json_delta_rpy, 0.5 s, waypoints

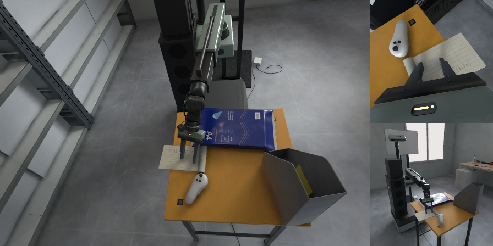R -87 -814 20, -19 -52 -83, -94 35 0, 50. Camera 70 -1276 900, -17 59 -79, 99 8 -15

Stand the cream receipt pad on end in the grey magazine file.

{"arm": {"position": {"x": -42.7, "y": -6.8, "z": -1.2}, "rotation": {"roll": 0.3, "pitch": 0.3, "yaw": -3.2}}}
